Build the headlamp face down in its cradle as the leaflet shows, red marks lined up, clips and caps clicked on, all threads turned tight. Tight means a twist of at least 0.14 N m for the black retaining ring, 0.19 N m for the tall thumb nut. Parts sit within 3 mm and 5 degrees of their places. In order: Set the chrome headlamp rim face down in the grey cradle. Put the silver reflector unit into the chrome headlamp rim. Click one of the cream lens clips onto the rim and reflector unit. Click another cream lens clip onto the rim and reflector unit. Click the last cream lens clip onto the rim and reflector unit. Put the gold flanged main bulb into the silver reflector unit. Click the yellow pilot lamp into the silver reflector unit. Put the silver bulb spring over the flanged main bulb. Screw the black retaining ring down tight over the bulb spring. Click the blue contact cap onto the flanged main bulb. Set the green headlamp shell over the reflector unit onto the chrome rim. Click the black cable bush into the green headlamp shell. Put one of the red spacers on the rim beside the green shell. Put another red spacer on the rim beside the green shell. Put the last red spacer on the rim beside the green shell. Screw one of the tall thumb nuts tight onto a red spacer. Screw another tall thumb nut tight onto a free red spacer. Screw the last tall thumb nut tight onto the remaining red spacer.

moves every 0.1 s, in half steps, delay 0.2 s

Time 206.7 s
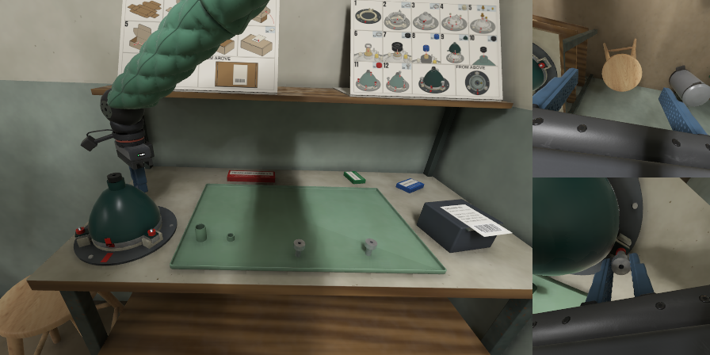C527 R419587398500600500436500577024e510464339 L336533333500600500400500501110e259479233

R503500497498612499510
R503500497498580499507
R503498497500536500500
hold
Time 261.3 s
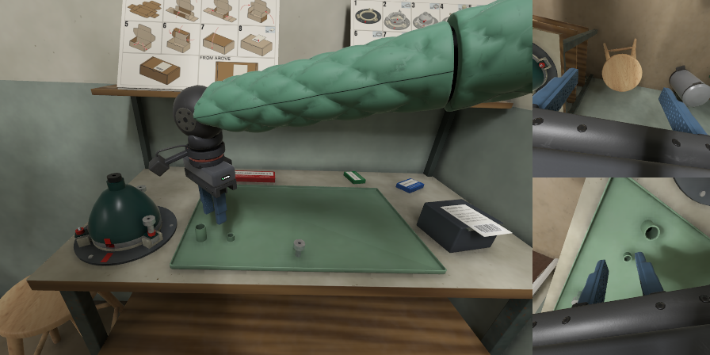C527 R479581360504600506427499568037e583489304 L336533333500600500400500501110e259479233

R619500488505442497500e570456451
R618502487505442497500e567458448
R612506490505444497500e559462448
R600518490505450497500e546472454
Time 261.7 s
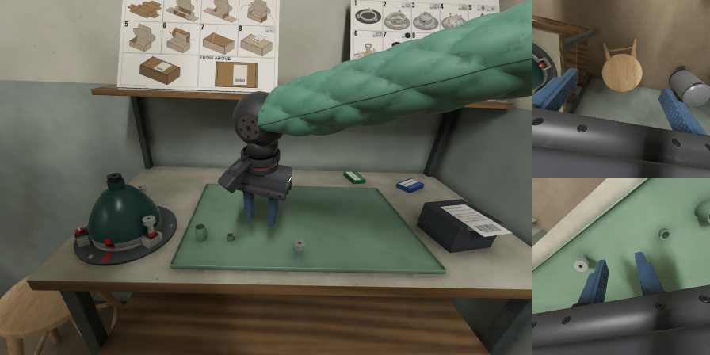C527 R504582359503599511405499531037e600479293 L336533333500600500400500501110e259479233

R565530494504466499500
R533538496502484501500
R511528497500494500500
hold
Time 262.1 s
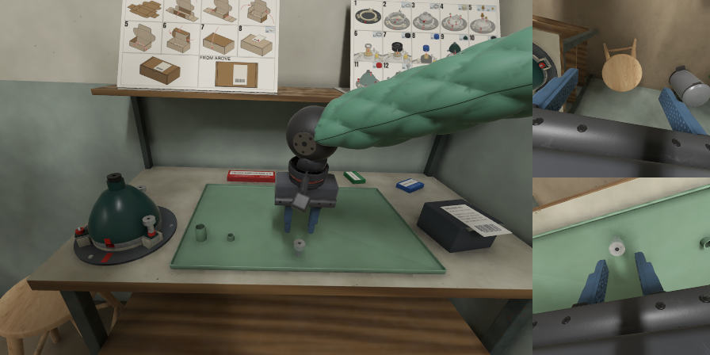C527 R521587357499599514400499500037e611473283 L336533333500600500400500501110e259479233

hold
hold
R501510496
R501526496
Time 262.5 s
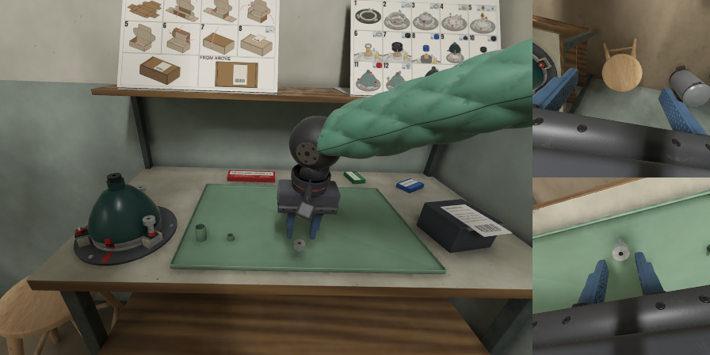C527 R522589358499599514400500499037e611474282 L336533334500600500400500501110e259479233

R501534496
R501530498
R501518498
hold
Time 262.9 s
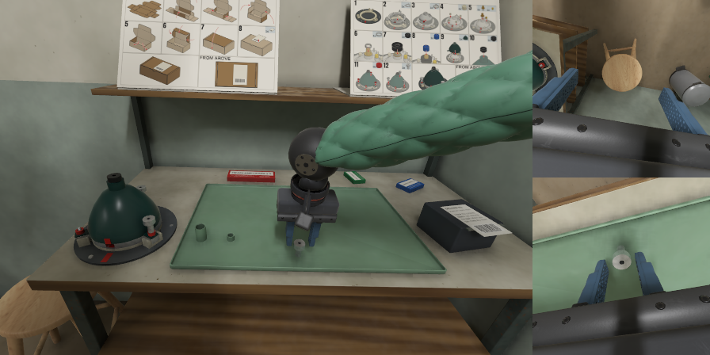C527 R522595357500599514400500499037e610477282 L336533333500600500400500501110e259479233

hold
R501496498501500498463
hold
R501498498
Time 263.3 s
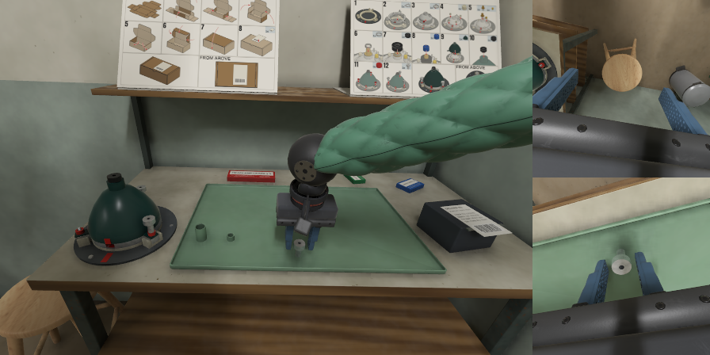C527 R522596357500599514400500499037e609478282 L336533333500600500400500501110e259479233

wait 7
R503500499
hold
hold
R492474498500498500500e496488513
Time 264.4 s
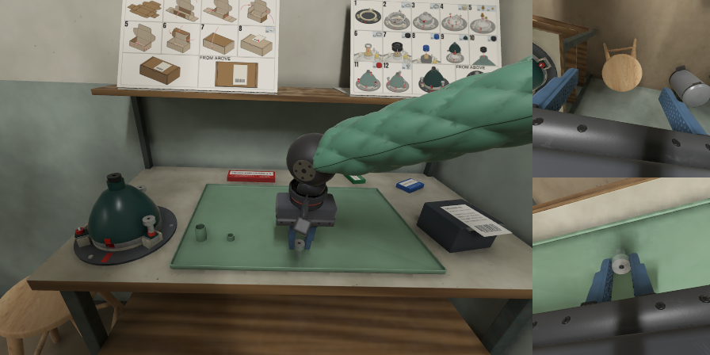C527 R522596357500599514400500499024e609478283 L336533333500600500400500501110e259479233

R475450498497492501500
R436442504497476501500
R399452506500460500500
R376458506502452501500e439500573
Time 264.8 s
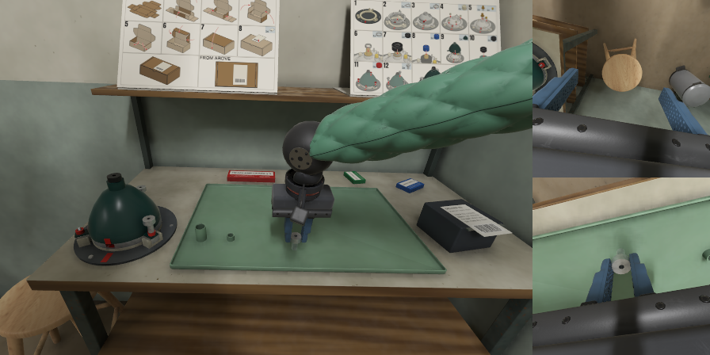C527 R518590357499599513400500495024e609476284 L336533333500600500400500501110e259479233

R376464506500452500500e433496577
R370464506500448500500e424500581
R372466505500450500500e421502575
R376464506499452502500e418500572
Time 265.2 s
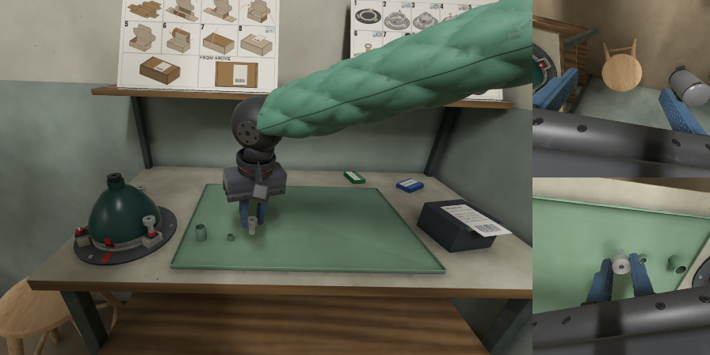C527 R492582359495599512408500461024e599475296 L336533333500600500400500501110e259479233

R377464504499452502500e412496572
R375466504501450503500e406496571
R374464506502450501500
R374466506500450500500
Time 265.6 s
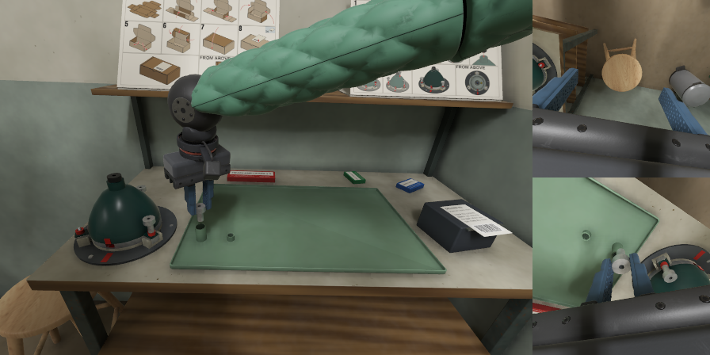C527 R465575360490599509428499431024e583474311 L336533333500600500400500501110e259479233

R372464507500450500500e389492563
R374466506500450500500e387490558
R376464506502452501500e384488553
R377466504501452503500e382492546
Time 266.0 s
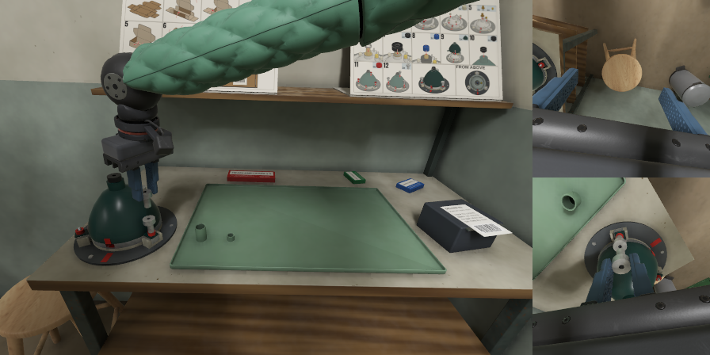C527 R438569362488599505458500409024e562472324 L336533333500600500400500501110e259479233

R375470504499450502500
R389496504500456500500
R403526502502462501500
R439558501501476503500e415540504
